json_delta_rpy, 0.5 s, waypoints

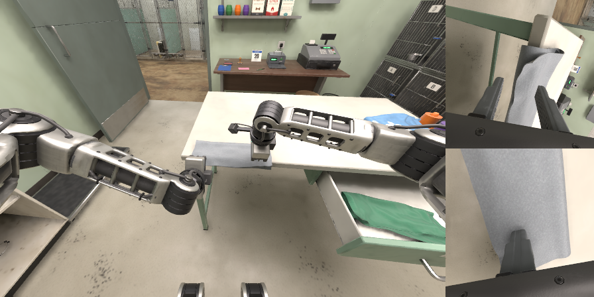R 498 -116 857, 30 -3 -96, 95 -9 30, 0. L 453 67 851, 82 -8 -56, 56 -5 83, 46. Base. Head 0 43. Camera 123 0 1244, 73 0 -68, 0 -100 0

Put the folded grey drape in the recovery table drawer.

{"right": {"position": {"x": 0.3, "y": 0.0, "z": -0.9}, "rotation": {"roll": 0.0, "pitch": 0.1, "yaw": 0.0}}, "left": {"position": {"x": 29.2, "y": -2.7, "z": -16.9}, "rotation": {"roll": 0.1, "pitch": -0.2, "yaw": 0.0}}, "base": {"forward": 0.1, "left": 0.0, "turn_left": 0.0}, "head": {"pan": 0.1, "tilt": -0.1}}
